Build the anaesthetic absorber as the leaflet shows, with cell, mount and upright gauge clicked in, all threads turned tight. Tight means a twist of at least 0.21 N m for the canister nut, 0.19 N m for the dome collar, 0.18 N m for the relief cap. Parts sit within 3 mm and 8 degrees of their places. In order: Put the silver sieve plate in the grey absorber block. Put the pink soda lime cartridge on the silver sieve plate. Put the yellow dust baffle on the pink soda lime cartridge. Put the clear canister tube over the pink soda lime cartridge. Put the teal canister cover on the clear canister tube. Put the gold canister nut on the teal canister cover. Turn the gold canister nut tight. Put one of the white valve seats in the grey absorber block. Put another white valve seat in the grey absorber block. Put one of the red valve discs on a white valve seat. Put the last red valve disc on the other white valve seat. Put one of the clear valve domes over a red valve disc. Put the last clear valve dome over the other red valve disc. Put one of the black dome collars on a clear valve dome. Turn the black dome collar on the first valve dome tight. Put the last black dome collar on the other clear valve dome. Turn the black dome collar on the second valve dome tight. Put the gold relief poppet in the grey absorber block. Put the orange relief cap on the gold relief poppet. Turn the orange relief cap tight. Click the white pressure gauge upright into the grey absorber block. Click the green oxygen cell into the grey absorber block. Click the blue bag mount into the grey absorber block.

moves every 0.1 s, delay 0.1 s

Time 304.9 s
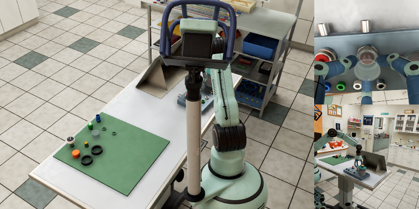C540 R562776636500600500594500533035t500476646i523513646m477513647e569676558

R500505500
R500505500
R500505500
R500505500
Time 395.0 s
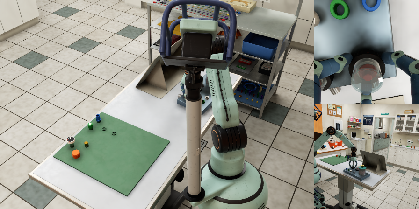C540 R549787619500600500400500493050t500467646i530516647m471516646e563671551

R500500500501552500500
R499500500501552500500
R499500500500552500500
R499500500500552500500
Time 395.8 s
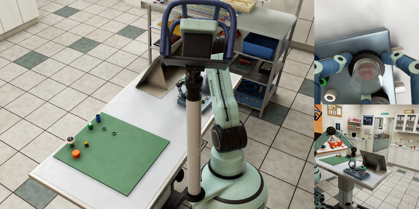C540 R549787619500600500491500600050t500467647i529516646m471515646e563671551

R499500501501553499500
R499500501501552500500
R500500501500552500500
R500500501500552500500
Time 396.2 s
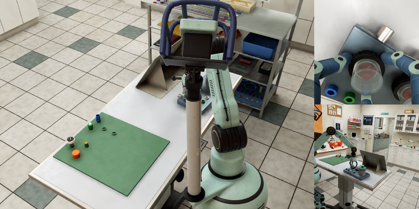C540 R549787618500600500564500577050t500467647i529516646m471516646e563671551

R500500501501552500500
R500500501501552499500
R500500501500553499500i487491495
R500500501500553500500
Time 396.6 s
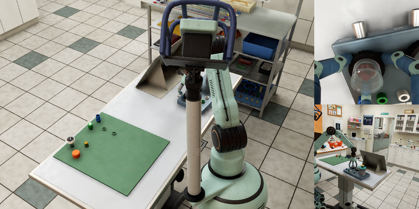C540 R549787618500600500599500510050t500467647i529517646m471516646e563671551

R500500501501552500500
R500500501501552499500
R500500501500552499500
R500500501500549500500
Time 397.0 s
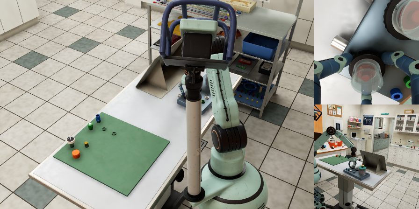C540 R549787619500600500578500437050t500467646i529516646m471516646e563671551

R501500500500531500500
R501500500500510500500
R500500500500502500500
hold
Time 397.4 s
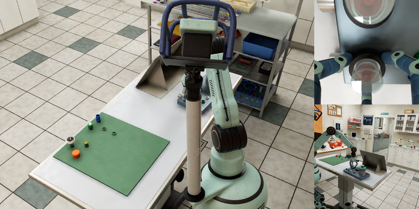C540 R549787619500600500541500409050t500468646i530516646m471517646e563671551

hold
Rt500508497i489494497m510494497
Rt500503499i496498499m504498499
R501500500500496500500t500499500i501500500m499501500
R501500501500477500500t500497500i503501500m497502500
R500500500500457500500t500496500i503501500m497502500
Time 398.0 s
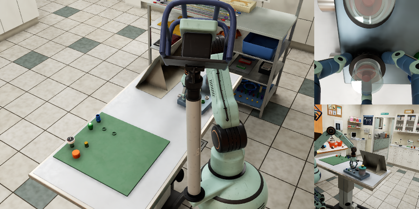C540 R549787619500600500543500410052t500467646i531517647m470517646e563671551

R500500500499448500500
R500500500499447500500t500498500
R500500500500446500500t500499500i500501500
R500500500500446500500t500499500
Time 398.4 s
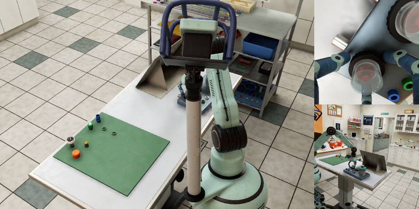C540 R549787619500600500591500459059t500463646i533518647m468519646e563671551

R500500500500447500500
R500500500499446501500
R500500500499446501500
R500500500500447500500
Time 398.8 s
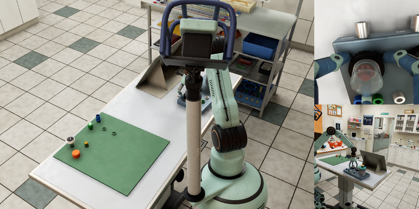C540 R549787619500600500592500538060t500462646i533519647m467519646e563671551

R500500500500446500500
R500500500500446500500
R500500500500446500500
R500500500499450500500
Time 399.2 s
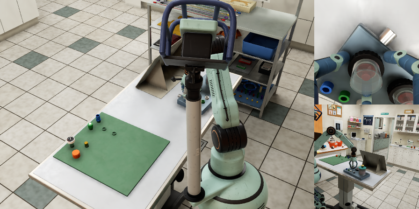C540 R549787619500600500537500593060t500462646i533519647m467519646e563671551

R500500500499469500500
hold
hold
hold
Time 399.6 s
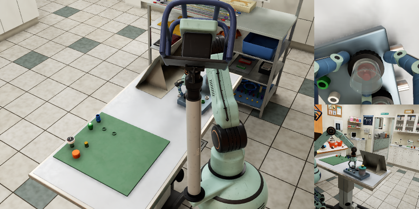C540 R549787619500600500489500599060t500462646i533519647m467519646e563671551

Rt500505500i496498500m504498500
hold
Rt500505500i496498500m504498500
R500500500500504500500t500499500i496498500m504498500
R500500500500521500500t500503499i497498499m503498499
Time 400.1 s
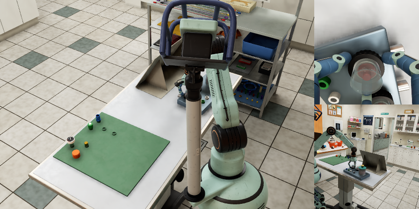C540 R549787619500600500490500599054t500465647i530517647m470518646e563671551

R500500500501539500500t500508498i491495497m508494497
R500500500501547500500t500514496i484492494m514490494
R500500500500548500500t500515496i483492494m516489494
R500500500500548500500
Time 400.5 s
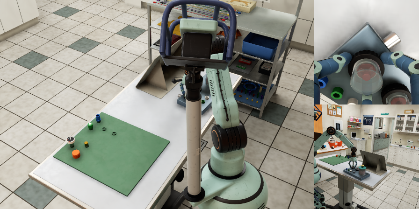C540 R549787619500600500537500593051t500466646i529516646m471517646e563671551

R500500500500547500500t500513496
R500500500500539500500
R500500500500531500500
R500500500501526499500
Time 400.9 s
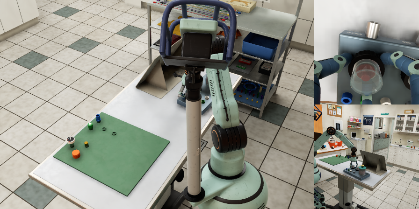C540 R549787619500600499587501550050t500467646i528516646m471517646e563671551

R500500500501525499500
R500500500500526500500
R500500501500524500500i482493494m514487494
R500500500500493500500
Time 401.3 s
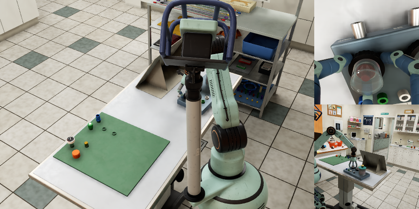C540 R549787619500600500599500513050t500467646i529515646m472518646e563671551

hold
hold
hold
Ri485490494m517490494
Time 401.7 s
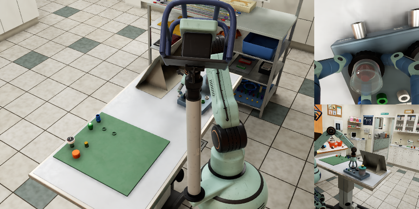C540 R549787619500600500598500519050t500467646i527517646m470516646e563671551

R500500500500504500500
R500500499500516499500
R500500499501523499500
R500500499501516500500
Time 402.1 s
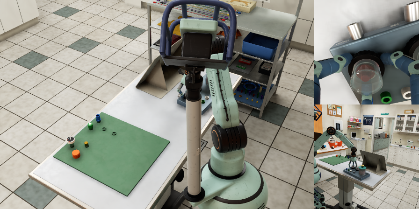C540 R549787619501600500600499504050t500467646i528516646m471517646e563671551

hold
Ri481494494m513487494
hold
R500499501500501500500i480495493m512486494
R500500501500504500500
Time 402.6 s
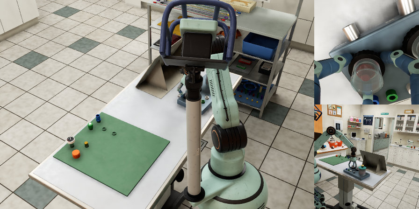C540 R549787618500600500600500495050t500467646i530514646m473519646e563671551

R500500500500505500500
Ri480496494m512485494
R500500500500502500500
hold
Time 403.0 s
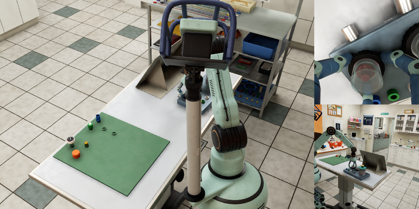C540 R549787618500600500600500492050t500467646i530515646m473518646e563671551

hold
R500500500500499500500t500508498i487496497m509491497
R500500500500496500500t500502499i497499499m502497499
R500500500500495500500t500498500i501501500m499501500
R500500500500496500500t500497500i503502500m497502500
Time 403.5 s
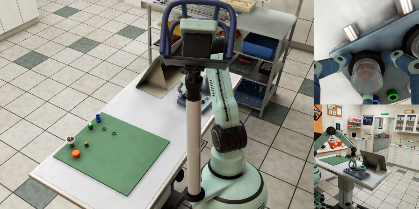C540 R549787618500600500600500495051t500466646i530515647m473519646e563671551

R500500500500498500500t500497500i503501500m497502500
Ri502501500
Ri502501500m498500500
Rt500499500i501502500
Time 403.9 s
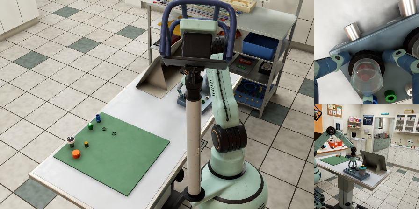C540 R549787618500600500600500499059t500462646i533517647m469520646e563671551

R500498500t500506500i493499500m504495500
R500488500t500512500i488495500m509493500
R500476500t500512500m509493500
R499467500t500502499i497498499m502498499
R497465498t500507498i490495497m509495497
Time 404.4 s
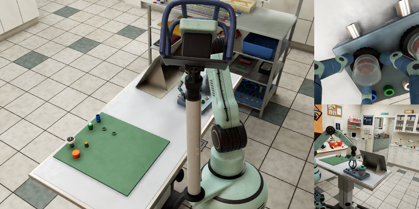C540 R549782619500600501600500499042t500471647i525514647m474515647e564669549

R489470493t500508498i490494496m510494497
R478480485499499499500t500509498i489494496m511494497
R465490476499496499500t500501501i501501502m500500502
R454496470500493500500t500500501i500500501m500500501
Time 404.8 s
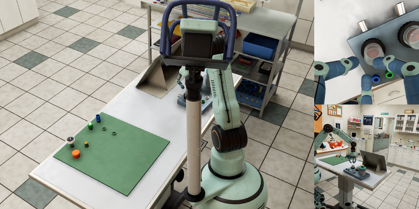C540 R544770615500600500600500499022t500479645i515509644m484509644e564664542

R450501467500492500500t500496502i505503503m496502503
R449505465500492500500t500498501m497502501
R448506465499493501500
R448506466499493501500
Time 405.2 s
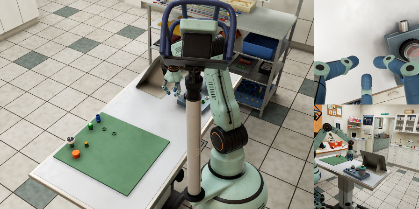C540 R523770601501600501599499511028t500477646i519511646m481511646e557662535

R448506465499493501500
R448506465500494501500
R448506466500494501500
R448507466499493501500
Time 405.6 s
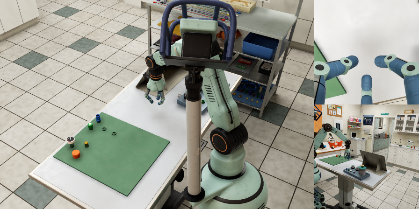C540 R500772586501600501598499520030t500477647i520512647m480512646e549662531

R447506465499493501500
R448506466500494500500
R449506466500494501500
R448506466500493501500
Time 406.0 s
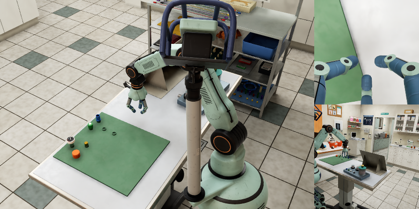C540 R477775571501600501595499530030t500477647i520512647m480512646e538666528

R448506466499493501500
R449506466499494501500
R449506466500494501500
R448506466500493501500
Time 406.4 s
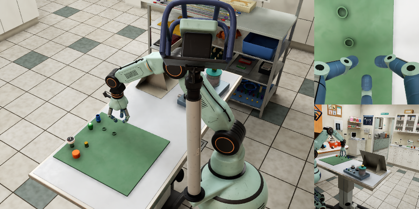C540 R455777556501600500592499539030t500477647i520512647m480512646e525674525

R447506465500493501500
R449506466500494501500
R452506468500494500500
R456506470499494500500
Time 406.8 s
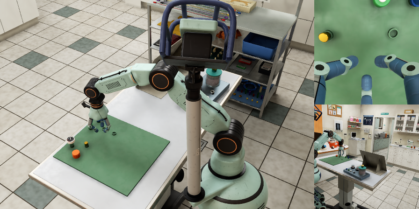C540 R432780541501600501588499548030t500477647i520512647m480512646e510685519

R465505477499495501500
R476503485500497501500
R488501493
hold
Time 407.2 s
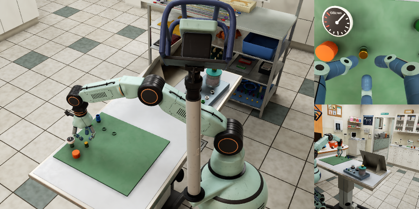C540 R417782530501600500584499554030t500477647i520512647m480512646e500699514

hold
hold
R501512500
R501522500
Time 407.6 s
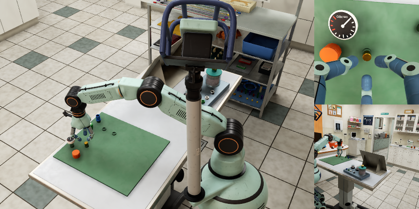C540 R416782530501600500584499555030t500477647i520512647m480512646e499700514

R501523500
R501518500500500501500
R500510500
hold
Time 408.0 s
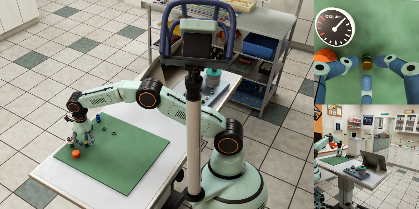C540 R416791530500600500584500555030t500477647i520512647m480512646e498702514

hold
hold
Rt500505500i496497500m504498500
hold
Rt500505500i495497500m504498500
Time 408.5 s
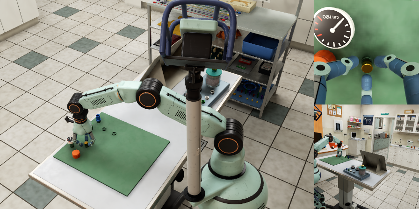C540 R416791530500600500584500554026t500479647i518510647m481511646e498702515

Rt500505500i495497500m504497500
Rt500505500i495498500m504497500
Rt500505500i495497500m504497500
Rt500501500i499499500m501500500
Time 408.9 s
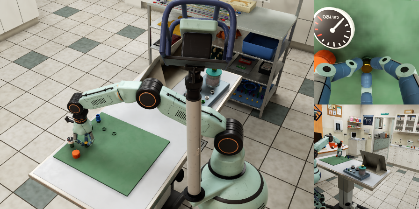C540 R416791530500600500584500554016t500485647i513508647m485508647e498702515

Rt500504498i494496497m505497497
Rt500507496i489494493m510494494
Rt500510495i487492492m513493493
R501493500
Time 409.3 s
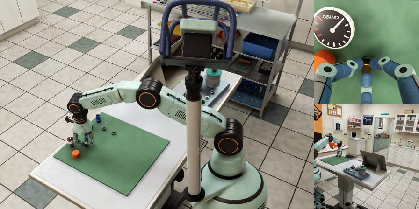C540 R416791530500600500584500554013t500486646i512507647m486507646e498702515

R501482500
R506474504
R515470509
R529471517
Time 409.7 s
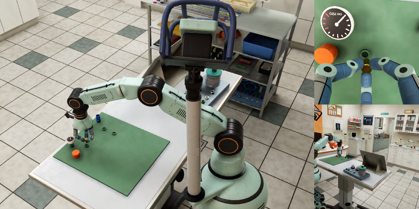C540 R418783531500600500584500555013t500486646i512507646m487507646e500698515

R542477525
R551483530500497499500
R553489532500493499500
R554493532500492499500
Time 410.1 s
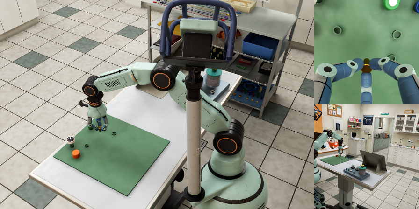C540 R437774542500600500582500557013t500486646i512507646m487507646e513682519

R554496532499492499500
R554497532499492499500
R554498532500494499500
R554498532500495499500
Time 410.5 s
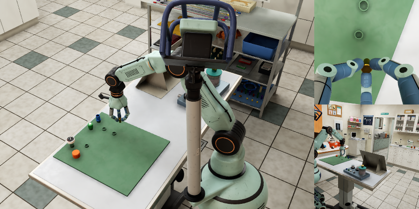C540 R460772556500600500575501566013t500486646i512507646m487507646e529670523

R555498532500495499500
R554497532500495499500
R554497532500495499500
R553498531500495499500
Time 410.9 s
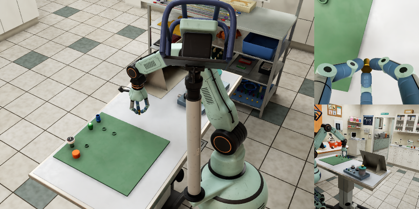C540 R484771570500600500570501572013t500486646i512507646m487507646e542663526

R553498531500495499500
R553498532501494500500
R554497533501494500500
R554497532500495499500
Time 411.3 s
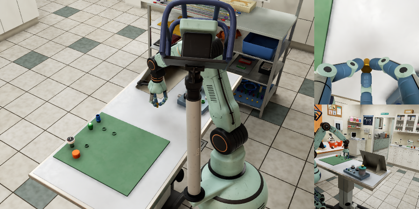C540 R507770583499600500563501577013t500486646i512507646m487507646e553659528

R553498532500495499500
R552498532500495499500
R553498532500495499500
R554498532500495499500
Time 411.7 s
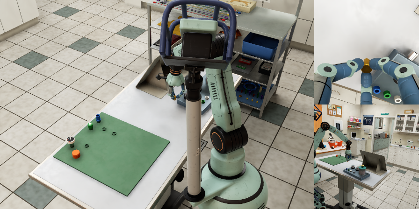C540 R530769597499600499557501582013t500486646i512507646m487507646e560659531

R554497533501495499500
R554497533501494499500
R554498533500492499500
R553500533500492499500i489492494m512495494
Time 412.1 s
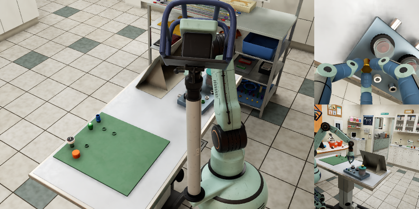C540 R554768611499600500550501587013t500486646i512507646m487507646e567660537

R553502533500493499500
R550506531501495499500
R545512527
R534517521
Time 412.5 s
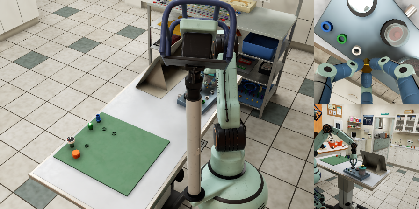C540 R576770625499600500542500591013t500486646i512507647m487507646e574666546

R520520513
R508517505
R502508501
hold
